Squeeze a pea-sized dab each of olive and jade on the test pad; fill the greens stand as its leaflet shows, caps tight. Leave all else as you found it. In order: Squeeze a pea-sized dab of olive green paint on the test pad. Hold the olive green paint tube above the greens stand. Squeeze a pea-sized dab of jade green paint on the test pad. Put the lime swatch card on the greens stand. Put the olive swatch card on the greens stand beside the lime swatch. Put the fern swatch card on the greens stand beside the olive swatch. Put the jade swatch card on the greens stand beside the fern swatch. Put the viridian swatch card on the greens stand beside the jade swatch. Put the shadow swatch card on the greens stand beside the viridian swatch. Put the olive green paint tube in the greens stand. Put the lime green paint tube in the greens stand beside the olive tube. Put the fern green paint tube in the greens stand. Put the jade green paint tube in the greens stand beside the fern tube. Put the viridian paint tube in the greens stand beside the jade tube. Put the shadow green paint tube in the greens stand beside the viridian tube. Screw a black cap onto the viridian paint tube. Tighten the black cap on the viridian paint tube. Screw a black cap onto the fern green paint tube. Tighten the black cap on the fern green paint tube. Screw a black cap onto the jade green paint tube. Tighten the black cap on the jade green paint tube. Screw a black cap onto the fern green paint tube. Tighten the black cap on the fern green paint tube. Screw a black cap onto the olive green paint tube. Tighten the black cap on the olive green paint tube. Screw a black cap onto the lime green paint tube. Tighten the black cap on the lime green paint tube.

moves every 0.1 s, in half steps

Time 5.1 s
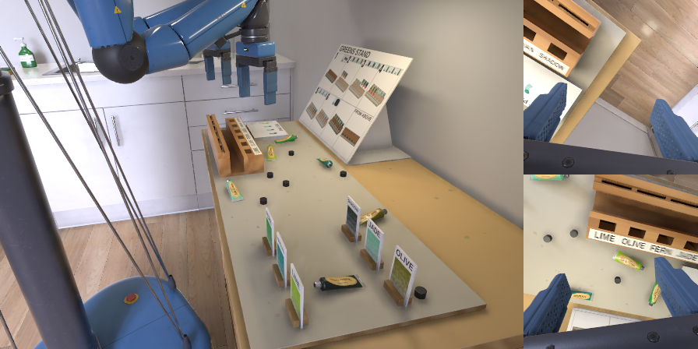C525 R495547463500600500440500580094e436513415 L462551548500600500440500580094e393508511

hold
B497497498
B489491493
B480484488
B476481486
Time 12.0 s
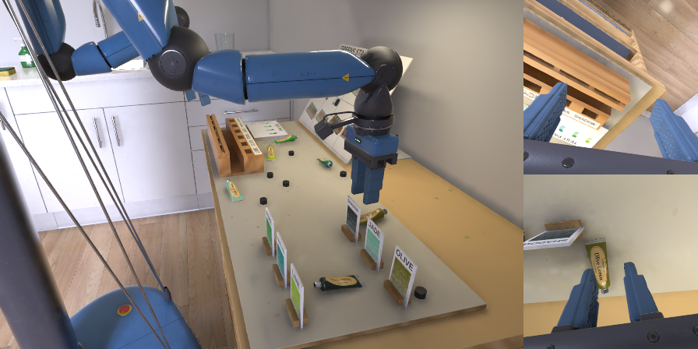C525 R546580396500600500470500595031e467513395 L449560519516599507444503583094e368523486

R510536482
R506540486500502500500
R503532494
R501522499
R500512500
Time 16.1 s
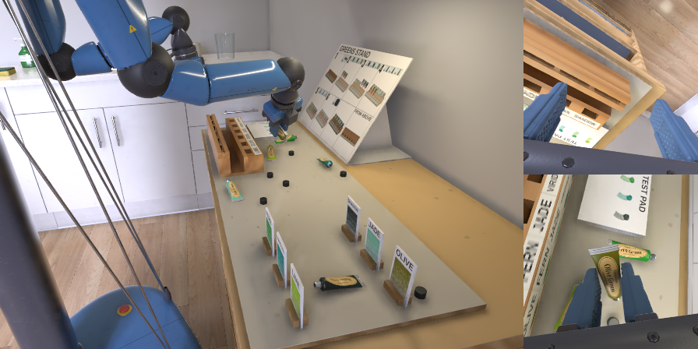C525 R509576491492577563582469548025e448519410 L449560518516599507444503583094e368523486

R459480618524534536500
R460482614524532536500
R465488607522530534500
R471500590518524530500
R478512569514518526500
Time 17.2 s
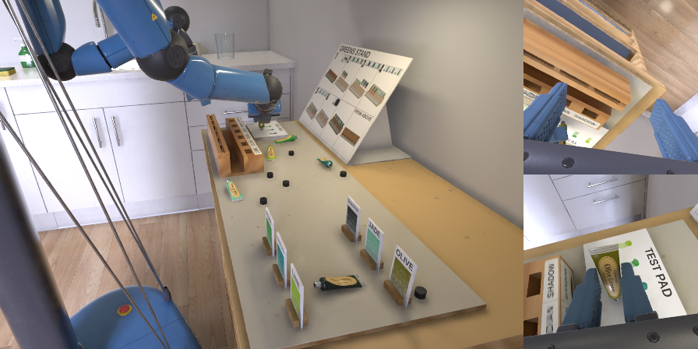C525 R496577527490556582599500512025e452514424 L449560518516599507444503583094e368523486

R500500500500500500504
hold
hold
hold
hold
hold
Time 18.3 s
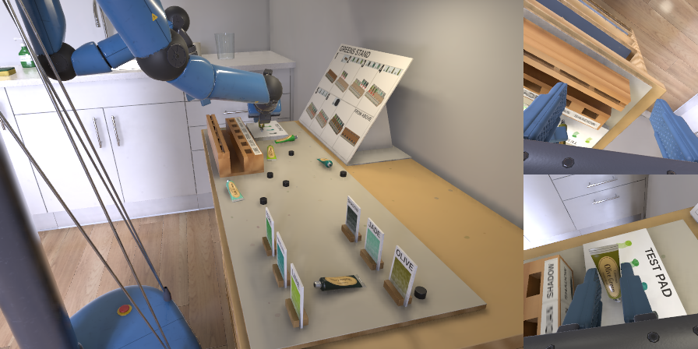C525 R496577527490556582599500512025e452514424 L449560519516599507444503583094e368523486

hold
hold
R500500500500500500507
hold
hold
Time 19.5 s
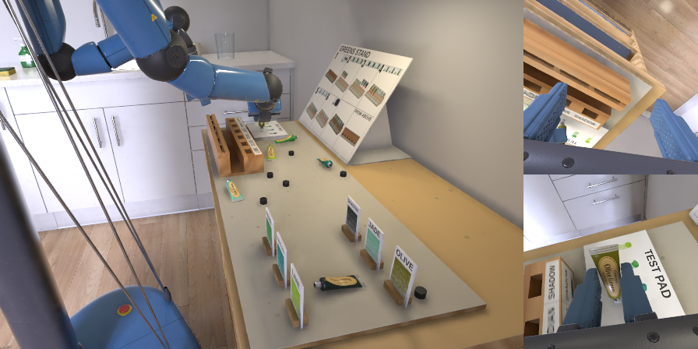C525 R496576527490556582599500512025e452515424 L449560519516599507444503583094e368523486

R501478499
R500484500
hold
R500498500
hold
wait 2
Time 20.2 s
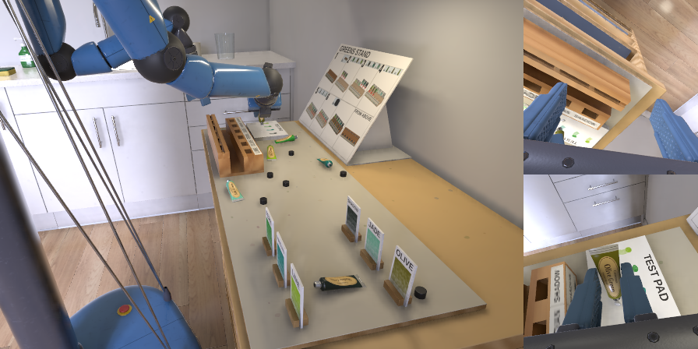C525 R496573527490556582599500512025e451515423 L449560519516599507444503583094e368523486

R499504499
R499508499
R499516501
R499520501
R500516500
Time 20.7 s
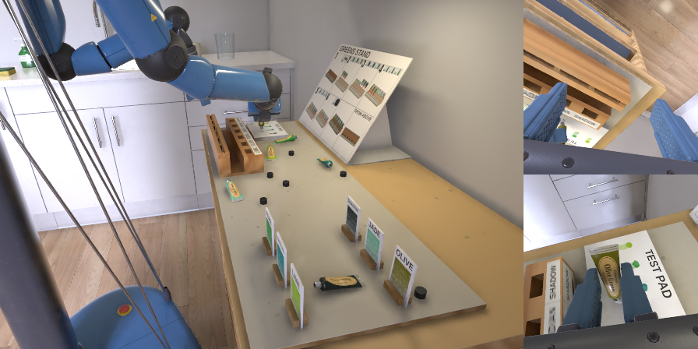C525 R496577527490556582599500512025e452515424 L449560518516599507444503583094e368523486

R500508500
R500504500
hold
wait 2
R499498499500500500504
hold
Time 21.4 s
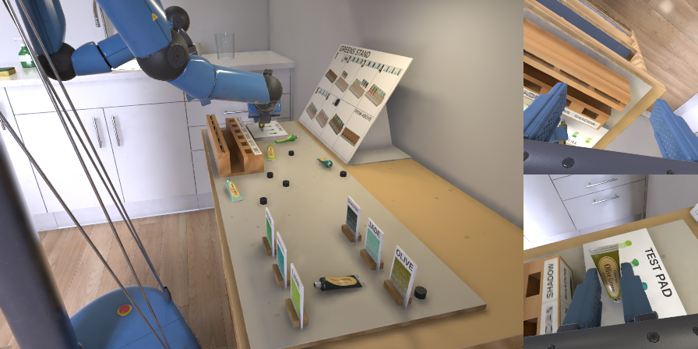C525 R496577527490556582599500512025e452514424 L449560518516599507444503583094e368523486

R500500500
hold
hold
hold
hold
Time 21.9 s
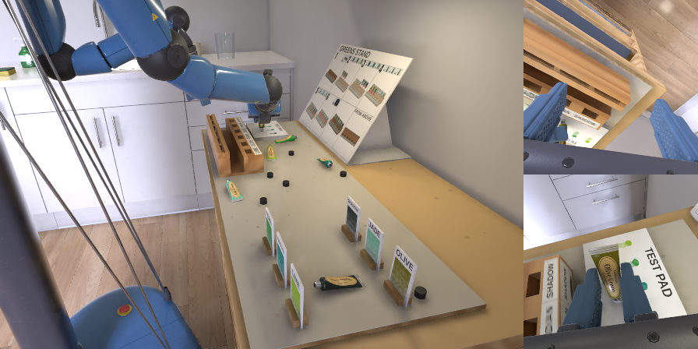C525 R496577527490556582599500512025e452514424 L449560519516599507444503583094e368523486

hold
hold
R499500499500500500508
hold
hold
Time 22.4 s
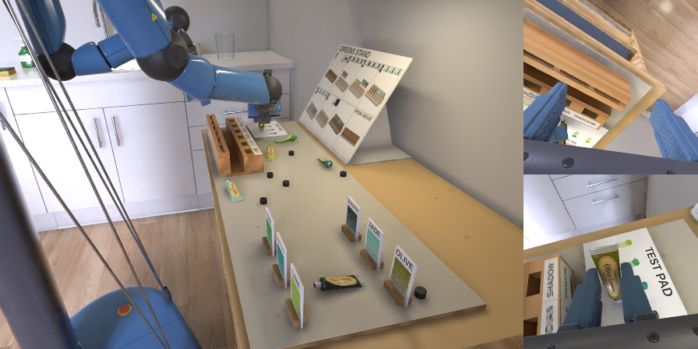C525 R496577527490556582599500512025e452514424 L449560518516599507444503583094e368523486

R500498500
hold
hold
R500500500
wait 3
R500492500 L504494496499508499460
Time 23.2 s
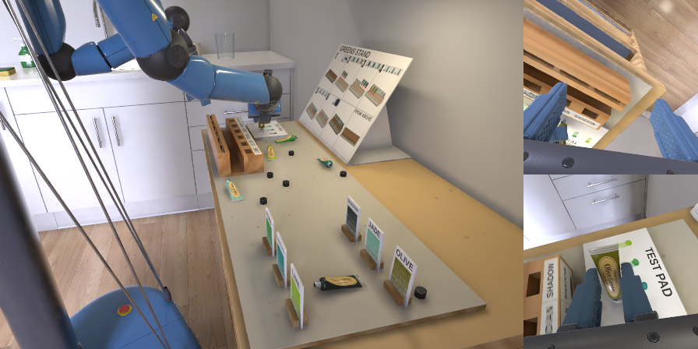C525 R496577527490556582599500512025e452514424 L449560518516599506444503583094e368523486

R499486499500498497500 L510488490496518496460
R497478491502490490500 L519476482492532494460
R497472486503480477500 L529464475490548493500
R496472476506468463500 L539454465487564487460
R495474466509456452500 L544448460485574481460
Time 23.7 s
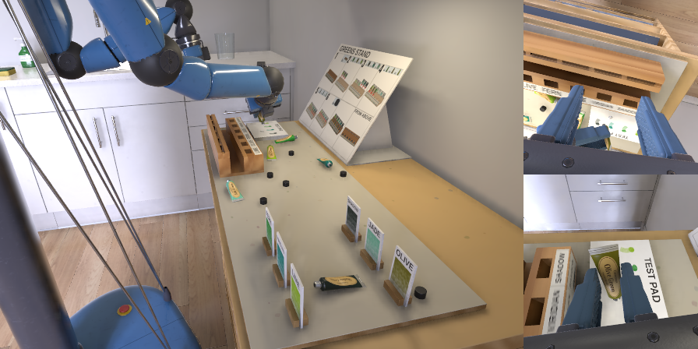C525 R495571523487556582593478530025e450516420 L456551511523597489486515598053e373523488

R493470459512448441500 L547444457488576476460
R492468455515442435500 L547442457489576472473
R491468453518440432500 L546442455489576466500
R491468453519438431500 L547444457491572462500
R492468452521438432500 L544450457493566459500
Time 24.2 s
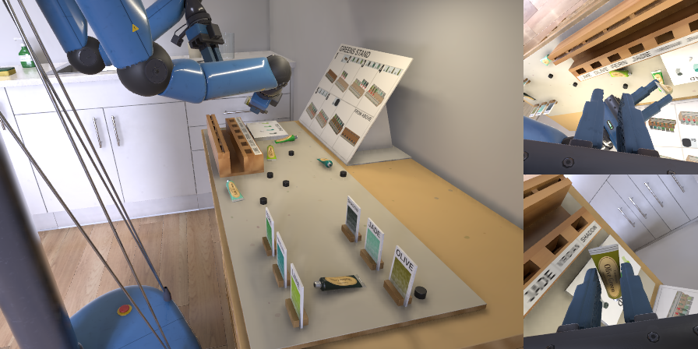C525 R493562510476555580535428560025e446519413 L470536500533585460557516580019e384521493

R492468452523440432500 L544458457495560460500
R491468453528440434500 L540478458496546467500
R491468453528440434500 L534496461497532475500
R493466453530440434500 L523506472499518484500
R491468453532440435500 L513508485499508493500
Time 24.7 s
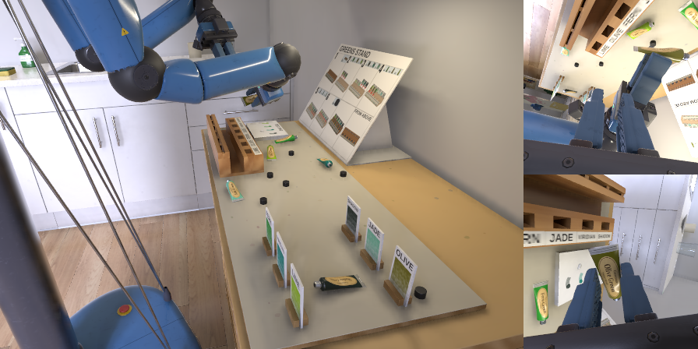C525 R491553497466552578454418534025e444520408 L478533490537576446583500556019e389519494

R491468453535442435500 L504506493
R491466453538442435500
R492466452540444435500
R492468455542444437500
R491472459540448441500
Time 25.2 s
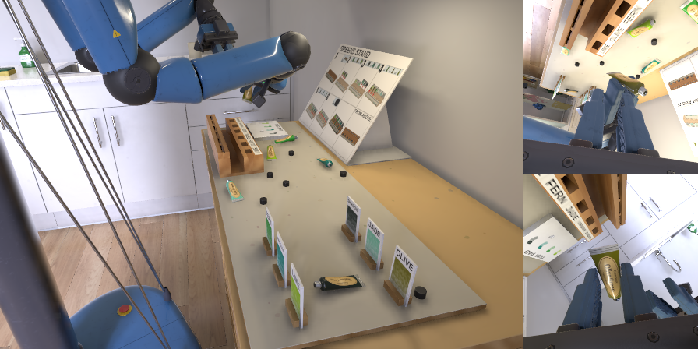C525 R489546485456549576413455479025e444521404 L479533490537575446583500556019e389519494

R486476466539452445500
R482488481532462455500
R480496500524472468500
R481504510516484482500
R489506511507494493500
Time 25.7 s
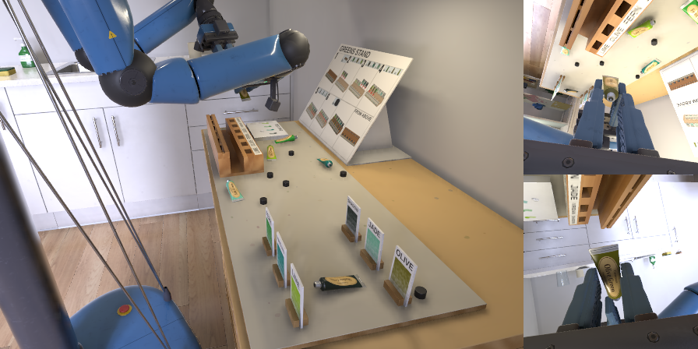C525 R484543482450546574417499444025e442521403 L479533490537575446583500556019e389519494

R494504506503498497500
hold
R500500500
hold
hold
L503504494
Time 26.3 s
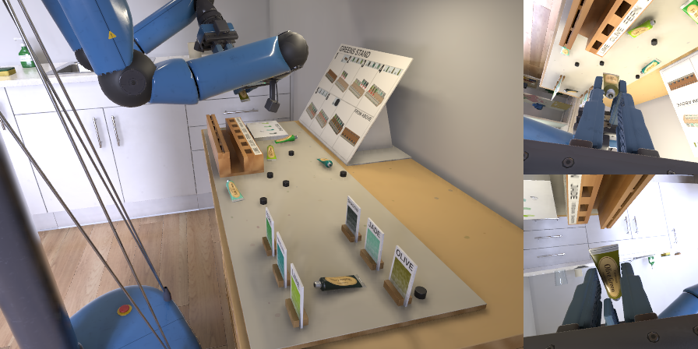C525 R484544482450545574417500444025e442521403 L479533489537575446583500556019e389519494

L506510492501500499500
L507516487
L509518486
L507514490
L504506493
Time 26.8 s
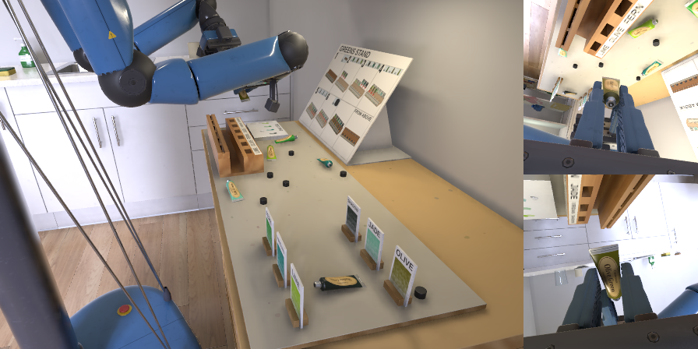C525 R484543482450545574417500444025e442521403 L481537486537576446583499556019e388520493

hold
L500500500
L499500501500500500481
hold
L500500500
hold
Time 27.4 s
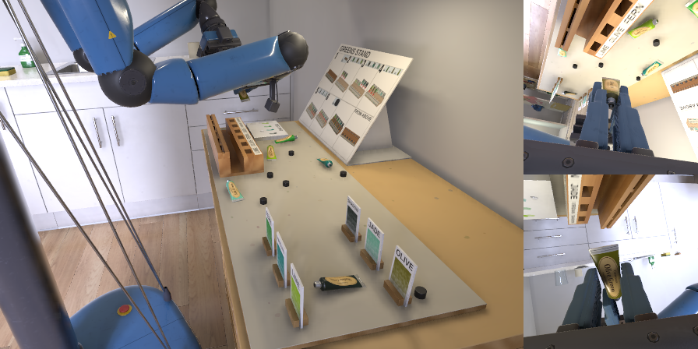C525 R484544482450545574417500444025e442521403 L481538486537576446583499556009e388520492

hold
hold
hold
hold
R500498500500500500515
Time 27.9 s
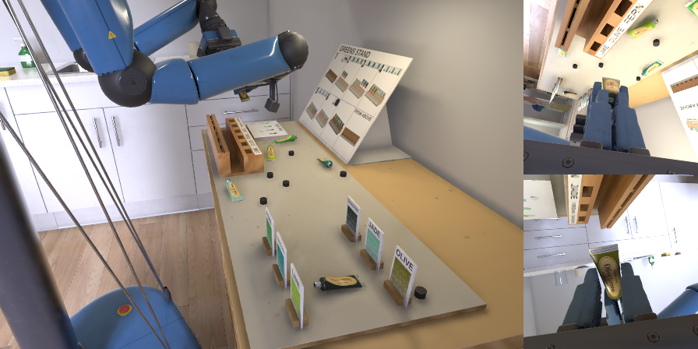C525 R484543482450545574417500444025e442521403 L481538486537576446583499556008e388520493

R500498500500500500510
hold
hold
hold
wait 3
R503496494 L490504504504498501500
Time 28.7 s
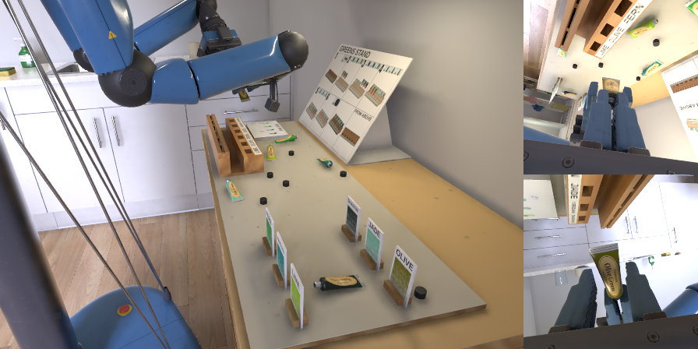C525 R484543482450545574417500444035e442521403 L481538486537576446583499556008e388520493

R507492485499500499500 L477510514510498504500
R512490472496500499500 L459518526518498507500
R515494461492500497500 L439528537524498510500
R509510449482502493500 L420534550532498513500
R499528439472504488497 L406538558539496515500
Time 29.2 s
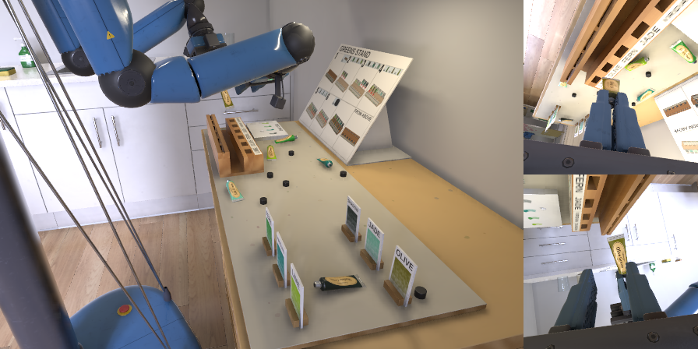C525 R487543474452553570417498445035e442522402 L468544495532587462582495557008e379522490

R492546426463506483500 L399542562541496516500
R490558418456506478500 L400546561541496516500
R488562411452506477500 L410548557541496516500
R490564407448508475500 L423546550537496515500
R490566407449510474500 L442540537527498510500
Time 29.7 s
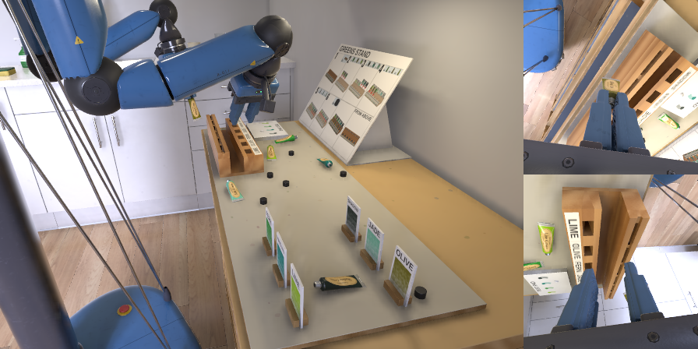C525 R485558451470584545412494452032e429523397 L443556510520598497581485557008e361523483

R488566408451510473500 L460530525518500507500
R488564411452510474500 L480516514511500506500
R490560415455510474500 L493506504
R492550429464508477500
R495536446473506481500
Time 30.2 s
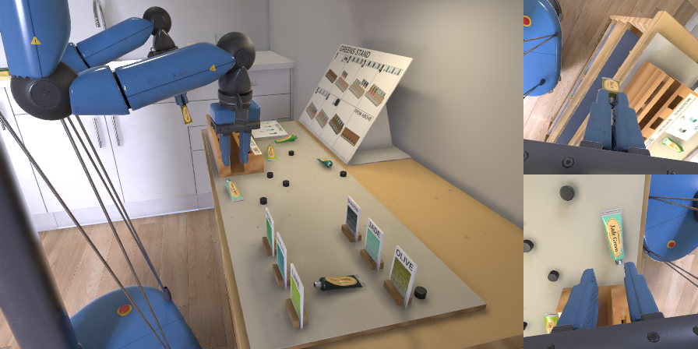C525 R482574428494599508407498463032e413522389 L437560514516599507581483556008e357523481

R498522466483504488500
R499512484492502494500
hold
R499502499499500499500
hold
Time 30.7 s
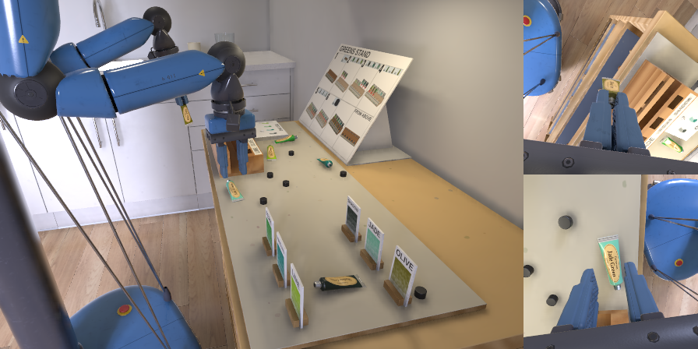C525 R482578423500600500406500465032e410522387 L437560514516599506581483556008e357523481

hold
R500506503
R499516504
R497530506500498500500
R496540504
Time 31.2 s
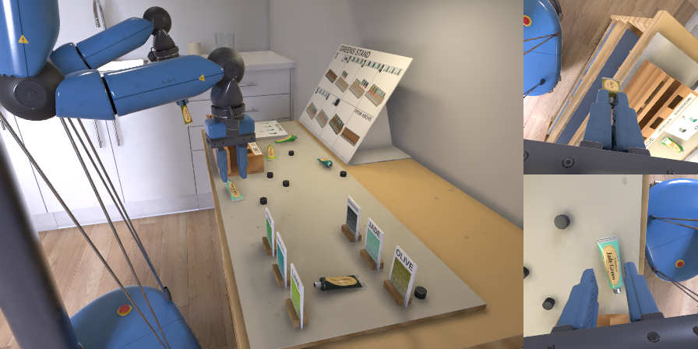C525 R481581424500600500406500465032e410522387 L437560514516599506581483556008e357523481

R497540503
R499534501
R500524500
R500516500
hold
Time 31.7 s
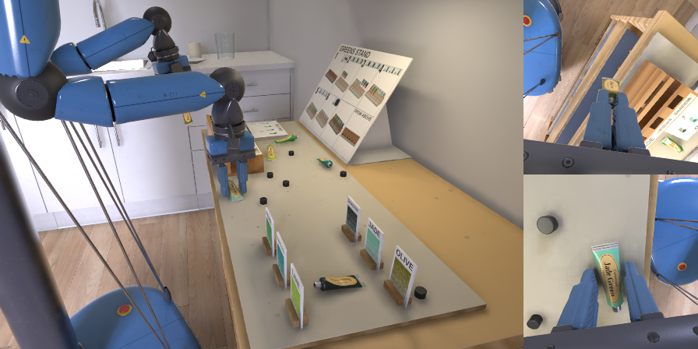C525 R481590424500600500407500464032e410522387 L437560514516599506581483556008e357523481

hold
R500500500500500500497
hold
hold
R500498500500500500497
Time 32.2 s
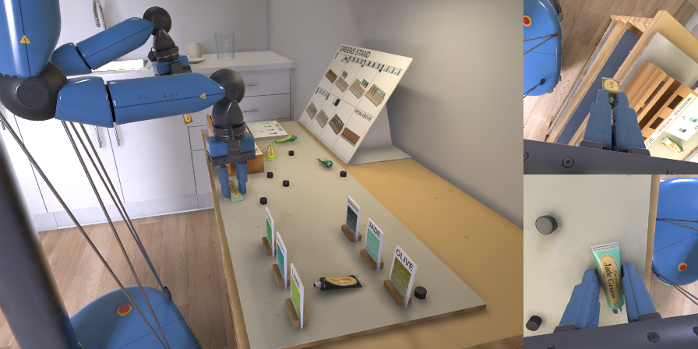C525 R481590424500600500407500464029e411522387 L437560514516599506581483556008e357523481

hold
R500500500500500500497
hold
hold
hold
hold
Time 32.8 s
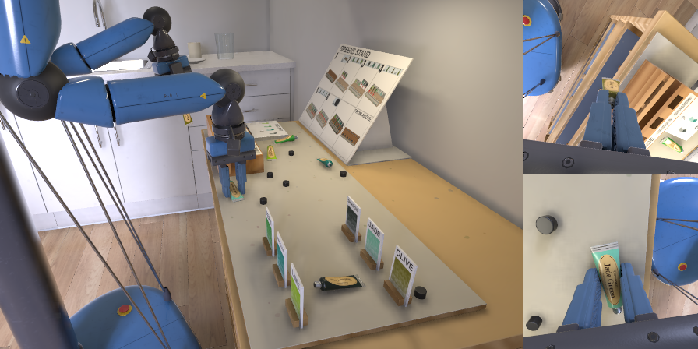C525 R481590424500600500407500464025e411522387 L437560514516599506581483556008e357523481

R500492500
R499484501500502500500
R496472507503514500500
R493460515508528500500
R490446530513546502500
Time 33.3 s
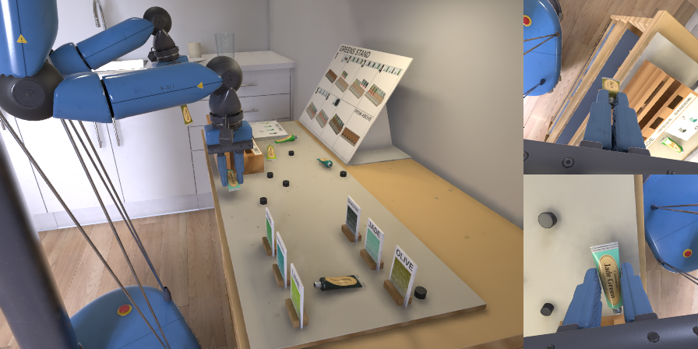C525 R480583427500600504402501479025e409521387 L437560514516599506581483556008e357523481

R485440542518564504500
R481434555523578509500
R481432566524586513500
R483444583525588517500
R488462596527588522500
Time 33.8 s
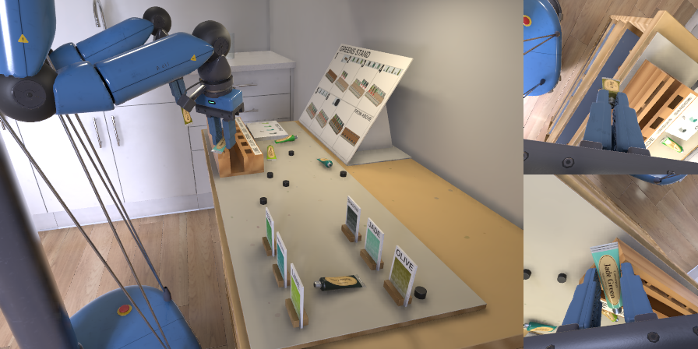C525 R475566445501597525416487552025e410521384 L437560514516599506581483556008e357523481

R492482609527588524500
R496498622528586529500
R501508630528584534500
R507510633528584537500
R513506633529582541500
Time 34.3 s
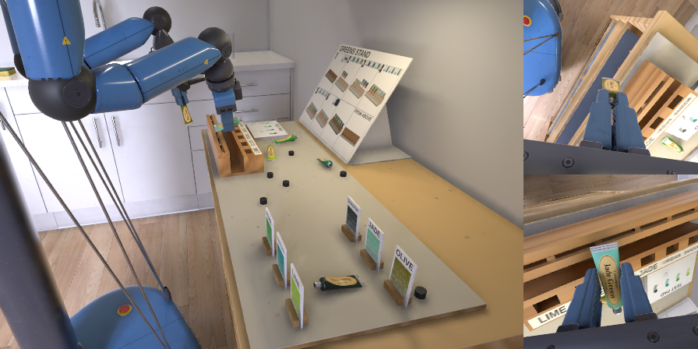C525 R475567479502588547486454588025e421523390 L437560514516599506581483556008e357523481

R517504635529580544500
R522502632528578548500
R527500628529574553500
R534498623530572554500
R538500619529570558500
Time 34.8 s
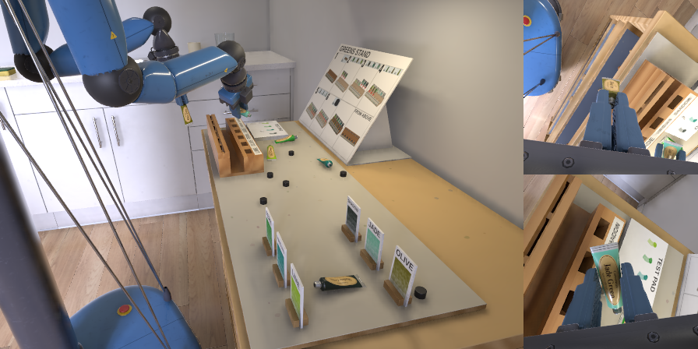C525 R482567514503574567566449555025e434522407 L437560514516599506581483556008e357523481

R542504612529566561500
R544508605528562563500
R543518592526556561500
R537528578525548554500
R529536556518534541500
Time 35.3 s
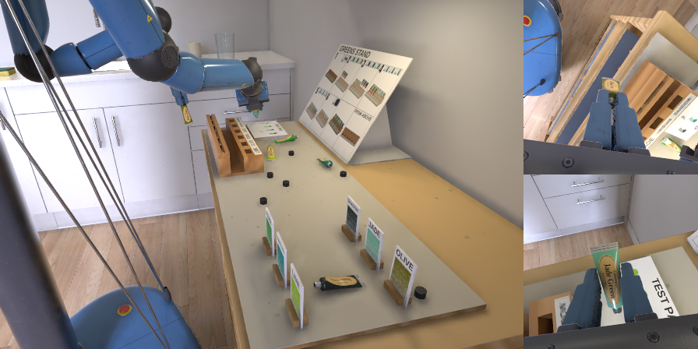C525 R492572540504558581600491502025e446515427 L437560514516599506581483556008e357523481

R521536536511522528500
R513528516505512514500
R506516503
hold
hold
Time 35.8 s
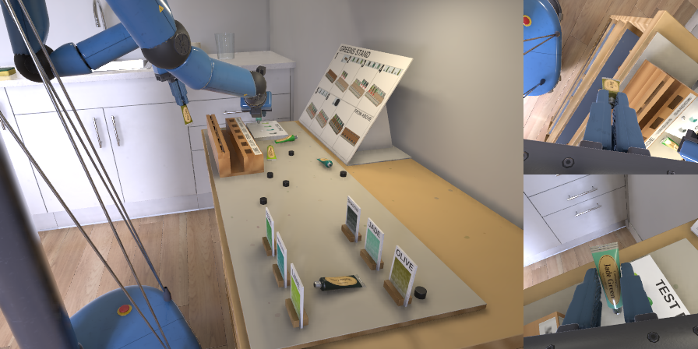C525 R494577543504556583600500495025e451510434 L437560514516599506581483556008e357523481

hold
hold
R500500500500500500494
hold
hold
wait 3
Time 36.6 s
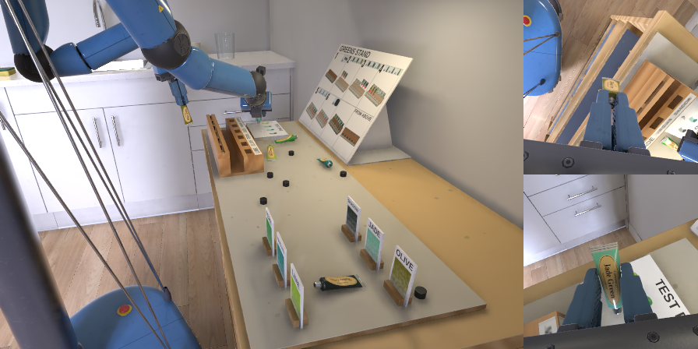C525 R494577543504556583600500495025e451510434 L437560514516599506581483556008e357523481

hold
hold
hold
hold
hold
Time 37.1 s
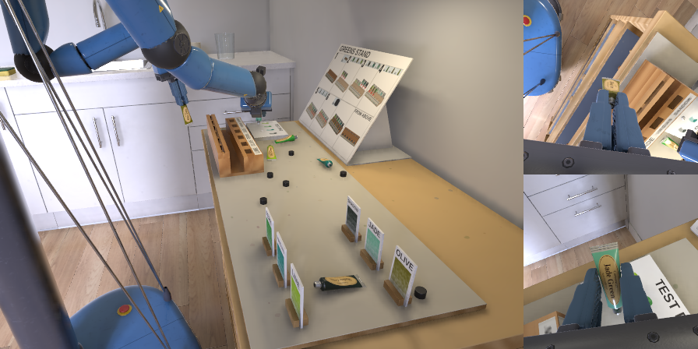C525 R494577543504556583600500495025e451510434 L437560514516599506581483556008e357523481

hold
hold
hold
hold
hold
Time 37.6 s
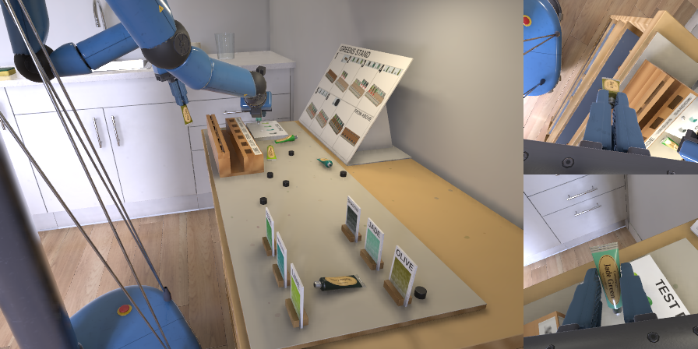C525 R494577543504556583600500495025e451510434 L437560514516599506581483556008e357523481

hold
hold
hold
hold
hold
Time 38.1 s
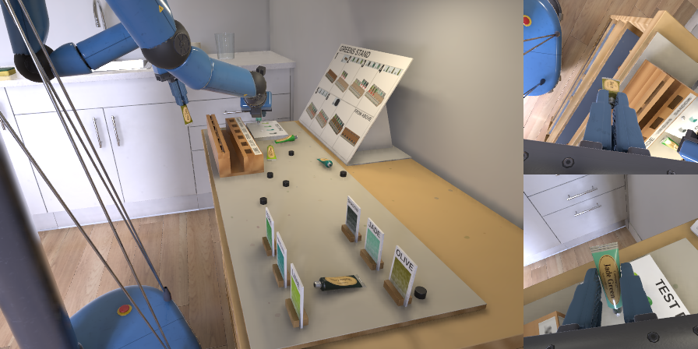C525 R494577543504556583600500495025e451510434 L437560514516599506581483556008e357523481

hold
hold
hold
hold
hold
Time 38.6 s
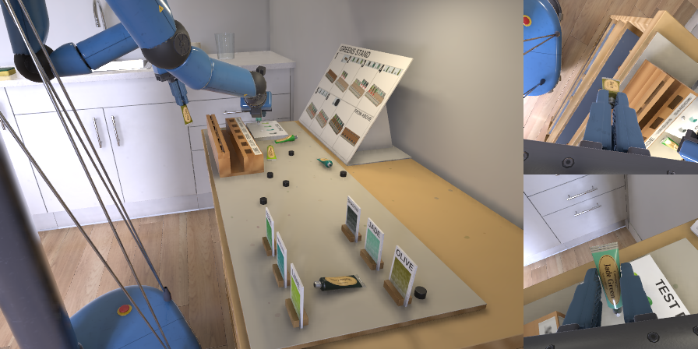C525 R494577543504556583600500495025e451510434 L437560514516599506581483556008e357523481

hold
hold
hold
hold
hold
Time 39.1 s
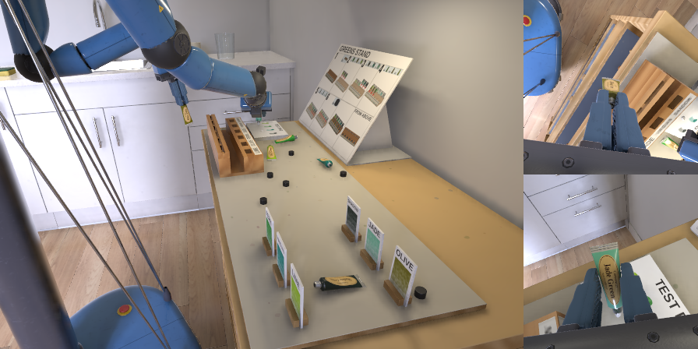C525 R494577543504556583600500495025e451510434 L437560514516599506581483556008e357523481

hold
R500500500500500500508
hold
hold
hold
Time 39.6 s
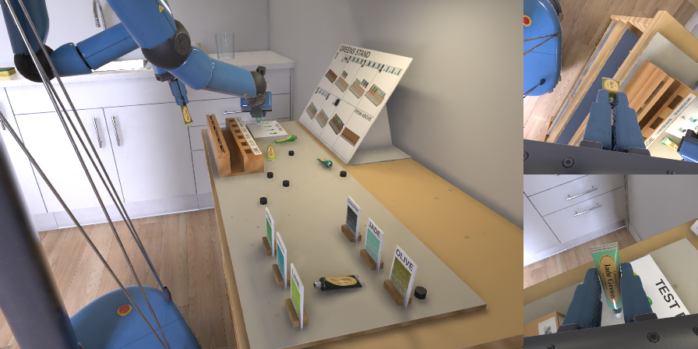C525 R494577543504556583600500495025e452510434 L437560514516599506581483556008e357523481

hold
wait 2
R500502500
R500504500
R501508499499502501500
R501510499
